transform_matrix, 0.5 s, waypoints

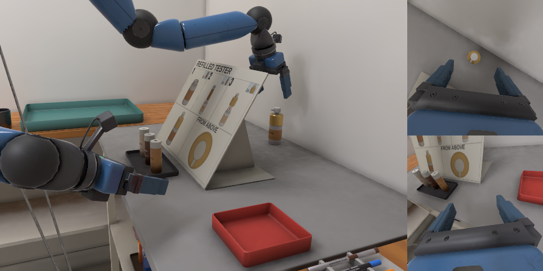R 410 -3 79, 41 81 -43, 89 -45 -1, 94. L 644 508 181, 24 34 -91, 81 -59 -1, 94. Base. Camera 643 -581 351, -18 94 -29, 98 20 2
right matrix: 0.199 0.891 0.409 0.410 0.377 -0.454 0.807 -0.003 0.905 -0.007 -0.426 0.079; gripper: 0.094
left matrix: 0.537 0.809 0.240 0.644 0.733 -0.587 0.344 0.508 0.419 -0.009 -0.908 0.181; gripper: 0.094
base: 0.000 0.000 0.000

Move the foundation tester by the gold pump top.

right matrix: 0.200 0.883 0.424 0.410 0.363 -0.469 0.805 -0.004 0.910 -0.007 -0.414 0.078
left matrix: 0.524 0.818 0.239 0.646 0.745 -0.576 0.337 0.516 0.413 0.001 -0.911 0.169
base: 0.000 0.000 -0.001
